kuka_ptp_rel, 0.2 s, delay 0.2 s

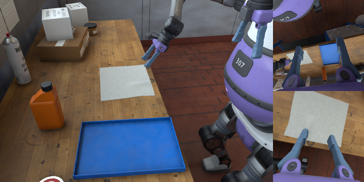R joints 94 50 -112 120 -134 64 84, 518 -223 108, 58 0 -82, 0 -100 0, 60. L joints 116 40 -77 130 -55 98 -85, 274 141 341, 0 0 -100, 0 100 0, 100. Torso joints 233. Camera 709 722 645, -12 -79 -60, -99 15 0

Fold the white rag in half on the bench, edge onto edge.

R: PTP_REL {A1 -1.10, A2 -0.38, A3 -0.15, A4 -0.94, A5 -0.75, A6 -0.66, A7 0.16}
